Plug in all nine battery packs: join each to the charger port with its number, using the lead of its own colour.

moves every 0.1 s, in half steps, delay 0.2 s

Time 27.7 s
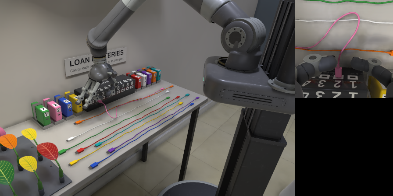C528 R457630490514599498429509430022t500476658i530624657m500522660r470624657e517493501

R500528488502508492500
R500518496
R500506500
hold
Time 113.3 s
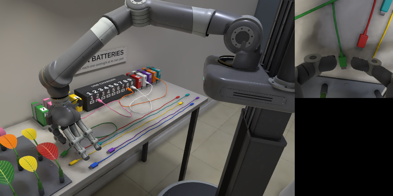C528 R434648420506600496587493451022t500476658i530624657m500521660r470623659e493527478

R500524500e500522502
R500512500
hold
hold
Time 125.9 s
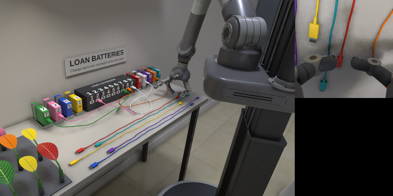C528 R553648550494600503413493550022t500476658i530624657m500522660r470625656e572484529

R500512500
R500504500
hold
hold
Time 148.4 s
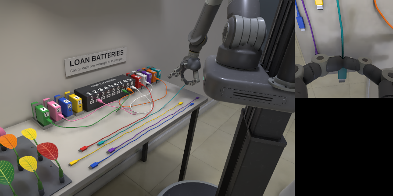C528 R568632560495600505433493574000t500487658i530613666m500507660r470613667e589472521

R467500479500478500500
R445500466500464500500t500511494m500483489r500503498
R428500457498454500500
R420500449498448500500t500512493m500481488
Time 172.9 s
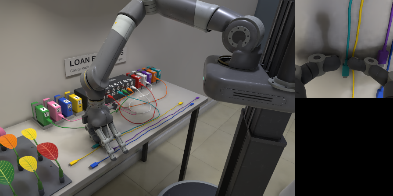C528 R461653434505600496574494433009t500483658i530625657m500515660r470625656e502515494

Rt500504500m500495500
Rt500504500m500495500
R500500500t500504500m500495500
R500488500t500504500m500495500
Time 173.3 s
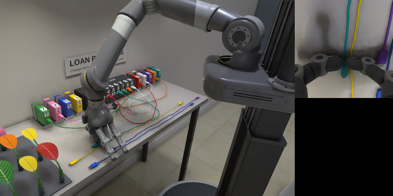C528 R461652434505600496574494433000t500487658i530625657m500510660r470625656e502515494

R500474500t500503497m500493496r500499501
R500458500t500513491i500497503m500479485r500496504
R502446500t500520485i500493506m500469474r500493505
R500438500t500523483i500491508m500465470r500492506e518462511
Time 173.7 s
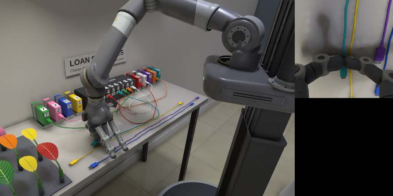C528 R461647434505600496574494433000t500488658i530624658m500509661r470624658e503511494

R500438500i500492506r500492506
R500450500t500523482i500491506r500492505
R500464500i500494504m500464469r500492505
R500482500r500492505
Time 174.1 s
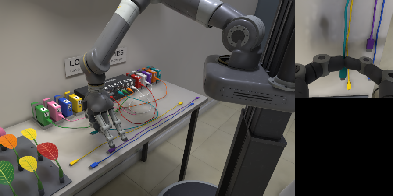C528 R461634434504600496574494433000t500489658i530610669m500509661r470613665e507502496

R500494500
Ri500503498r500494504
R500500500r500494504
R502500504r500494504
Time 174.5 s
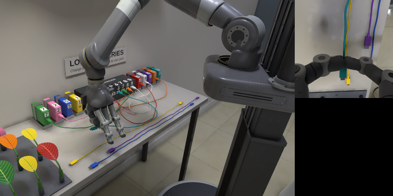C528 R462632434505600496574494433000t500489658i530604673m500509661r470605670e508501496

R511500518500504500500r500493504
R519500535500510500500r500493503
R532500557500516498500e536484539
R543500574500520498500e546480546
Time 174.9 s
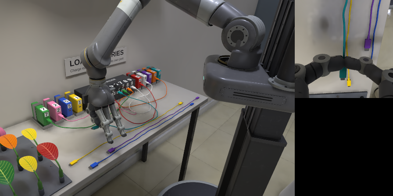C528 R464632438504600495572494430000t500489658i530604673m500509661r470597675e510499498

R547500586500524500500e554474548
R549500590500526500500e558472546
R549500590502524498500e560476544
R549500590502524498500e560478540
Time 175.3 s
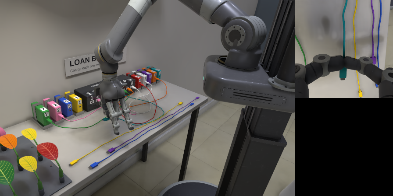C528 R474632456504600495558493419000t500489658i530604673m500509661r470594676e522494508

R551500588500526498500e561478538
R551500590502526498500e563480536
R551502590502524498500
R549500590502524498500
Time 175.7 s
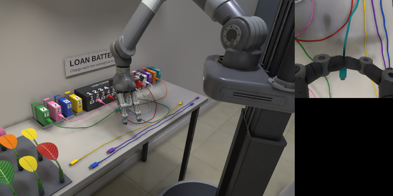C528 R485632475504600495541493409000t500489658i530604673m500509661r470594676e536489517

R549500588502524498500e565484530
R549500590502524498500
R549500590500526498500
R549500590500526500500e567494521
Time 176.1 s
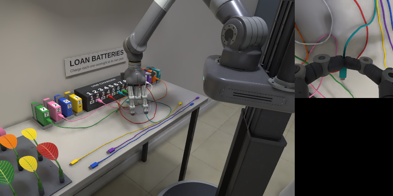C528 R496632495504600495524494403000t500489658i530604673m500509661r470594676e550486523

R549502590502524500500e567498521
R549500590502524498500e563500520
R549500590502526498500
R549500588502526498500
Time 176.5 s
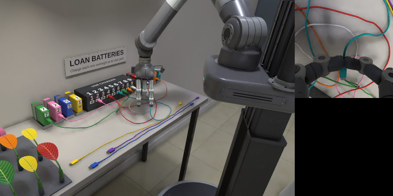C528 R507632516503600494505494400000t500489658i530604673m500509661r470594676e565485528

R551500588500524498500
R549500590500524500500e559512514
R549502590502526500500e557514514
R551500590502526498500
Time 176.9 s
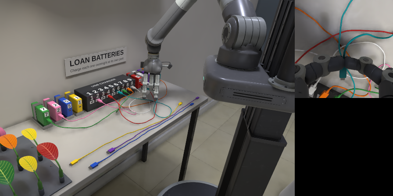C528 R518632535503600494485494401000t500489658i530604673m500509661r470594676e577486531

R549500590502524498500
R549500590500524498500
R551500590500526498500
R551500590502526498500e538526511
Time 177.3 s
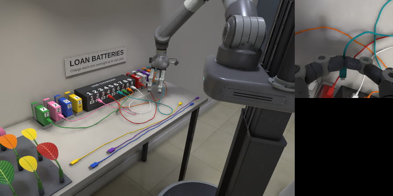C528 R529632555503600493466495406000t500489658i530604673m500509661r470594676e587490533

R549500588502524500500e536530511
R549500590502524500500
R545504590502524498500
R539510587500522498500
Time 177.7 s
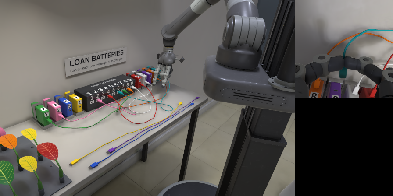C528 R540632575502600493449495414000t500489658i530604673m500509661r470594676e594496535

R521524573500516500500
R500536558502512500500
R485538539e481550519
R481532523e491546514
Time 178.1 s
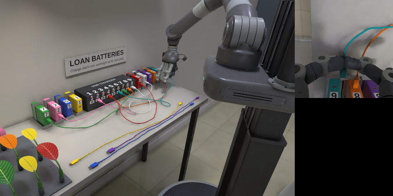C528 R545637592502600492438495422000t500489658i530604673m500509661r470594676e594506539

R488518508
R496506502
hold
hold
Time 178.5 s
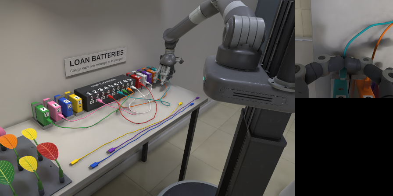C528 R542642595502600492437495422000t500489658i530604673m500509661r470594676e592512541

R492498508496500502500
R487496517494500504500e508534508
R487498515496500504500e508532508
R490500510e504520504
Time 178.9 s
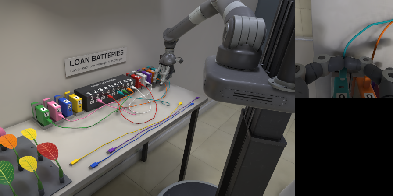C528 R541641597500600490437493422000t500489658i530604673m500509661r470594676e593516542

R490500506
R490500506
R490498506
R488498506500496500500
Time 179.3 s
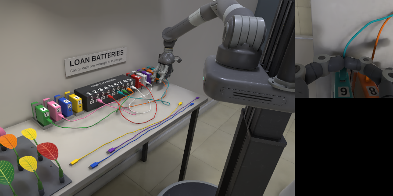C528 R539642599500599490437492423000t500489658i530605673m500509661r470594676e593519543

R484496509500494500500
R482496509500492502500
R482496509
hold
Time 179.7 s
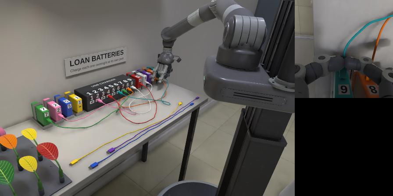C528 R538642600500599489441492420000t500489659i530605673m500509661r470594676e592520543

hold
R482494507500496500500
R482496509500492500500
hold
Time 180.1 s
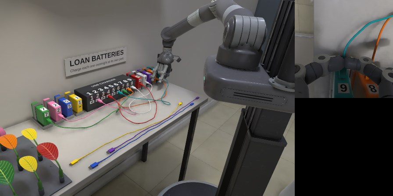C528 R538641600501599489442492419000t500489659i530605672m500508661r470594676e591521543

R480496509
hold
hold
R486498505502502502500
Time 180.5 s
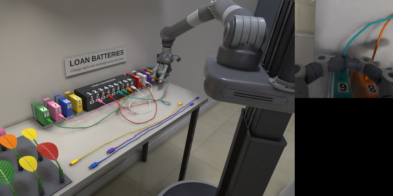C528 R538641600501599489444492418000t500489659i530605672m500509661r470594676e591521543

R492498500502504502500
R496498496500506502500
R498498494
R500498496500502500500
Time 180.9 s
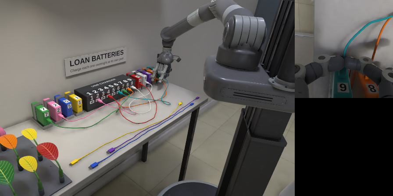C528 R538641600500599490441492420000t500489659i530605672m500508661r470594676e592520543

hold
R500498496
hold
Ri500504497
R500498498t500516487i500505496m500474478r500505498
R498498500t500500495i500513491m500495492r500517491
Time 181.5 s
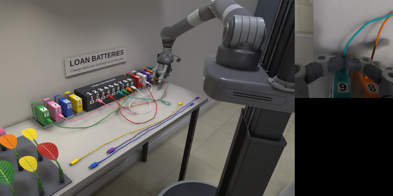C528 R538641600500599490441492420000t500489659i530605672m500508661r470594676e592519543

Rt500489500i500521484m500511498r500520489
R498494498t500486501m500514499r500517490
R502480494t500487501i500509492m500515502r500511492
R507464486t500494500i500504497m500507501r500511491
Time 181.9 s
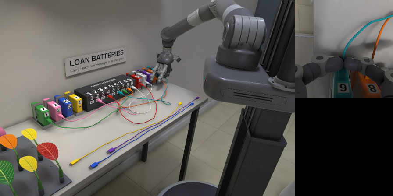C528 R538641600500599490441492420011t500482658i530621660m500516658r470613666e592519543

R509450470500496500500m500501501r500512490
R500446450500492500500r500507494
R481464431500486500500t500501500r500502498e515448483
R465486415498480500500e504464488
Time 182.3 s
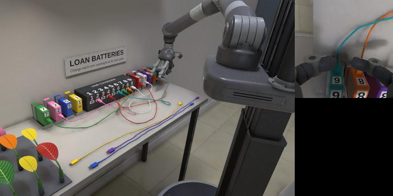C528 R539631593500600490443492418023t500475657i530624657m500522660r470625656e596508540

R456498408498478500500e492470490
R454500408500478500500e484470491
R452500408500478500500e480474493
R452498408498478500500
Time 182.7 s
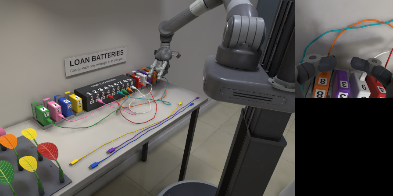C528 R530629574501600491457492410022t500476657i530625657m500522660r470625657e595500537

R454498408498478502500
R454500406500478502500
R454500408500480500500e464484493
R452500408498478500500e464492495
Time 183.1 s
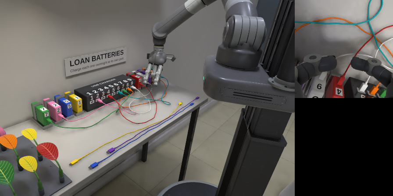C528 R520629553502600492472492404022t500476657i530625657m500522660r470625657e588494535

R454500408498478502500e464492495
R454498408500478502500e456490494
R452498408500478502500e450490492
R452500408498478500500e448494492
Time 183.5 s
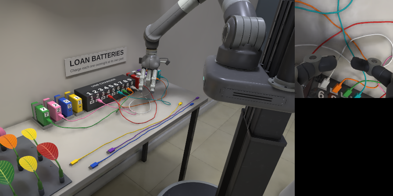C528 R510629533503600492489493401022t500476657i530625657m500522660r470625657e579492534

R454500408498478500500e444496490
R456500408500478502500e439498486
R454498408500480502500e439500484
R454498408498480500500e435504484
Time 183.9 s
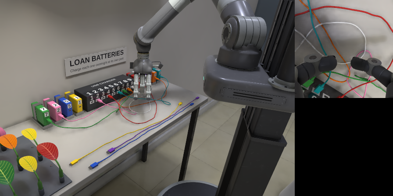C528 R499629512504600493506493400022t500476657i530625657m500522660r470625657e565490531

R455500410498478500500e433506483
R454500408500478502500e433508479
R454500408500478502500e433508475
R454498408500478502500e433510473
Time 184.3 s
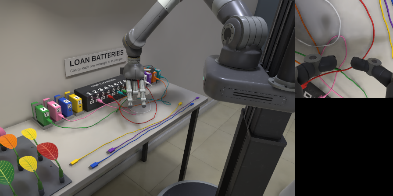C528 R489629492504600493522492403022t500476657i530625657m500522660r470625657e550491527

R452498408498478502500
R454500408498478500500
R455500410500478500500e431518463
R455500410500478502500e434520460
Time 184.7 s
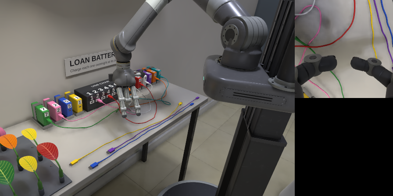C528 R479629471505600494538492408022t500476657i530625657m500522660r470625657e535494519

R454500408498478502500e436520458
R454498408498478502500e438522454
R452498408500480502500e440524450
R454500408500480502500e440528446
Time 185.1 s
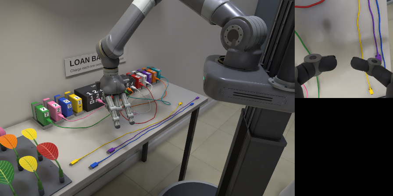C528 R469629451505600494553492416022t500476657i530625657m500522660r470625657e520499510

R454500408500478502500
R454500408498478502500
R455498410498478502500e452530442
R455500412498478502500e454534440
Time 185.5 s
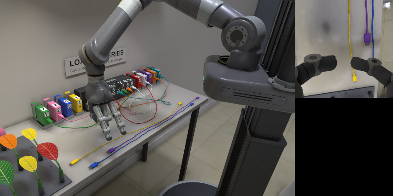C528 R459629430506600495566493426022t500476657i530625657m500522660r470625657e507504497

R457508416500480502500e456536438
R463516425500482502500e462536441
R476526451498488502500e474534461
R489530478e485528481
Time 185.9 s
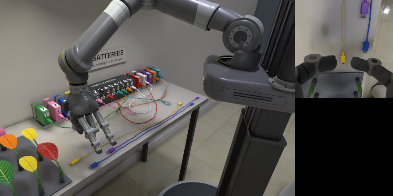C528 R450631412506600496577493437022t500476657i530625657m500522660r470625657e497512483

R496520494e494516494
Re498508500
hold
hold
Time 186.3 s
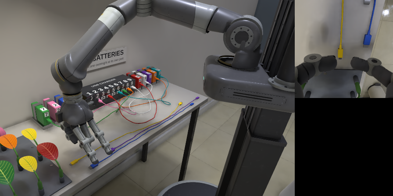C528 R448635409506600495579493439022t500476657i530625657m500522660r470625657e495516480

hold
hold
R500514500
R500530500
R502546500
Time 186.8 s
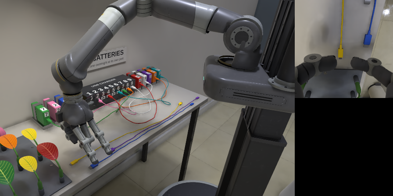C528 R448635409505600495579493438022t500476657i530625657m500522660r470625657e495517480

R500554500
R500552500
R500544500e494532494
R500534500e496530498
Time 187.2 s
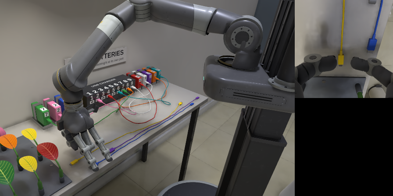C528 R448646409506600495579493439022t500476657i530625657m500522660r470625657e494524478

R502524500
R500512500
hold
Rt500500501
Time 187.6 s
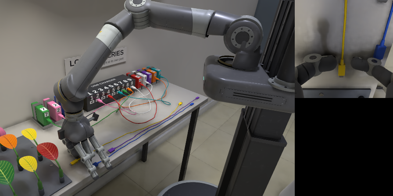C528 R448653409505600495579493439022t500476657i530625657m500522660r470625657e493528478

hold
Rt500503501m500496500
Rt500504500m500495500
Rt500504500m500495500
Rt500504500m500495500
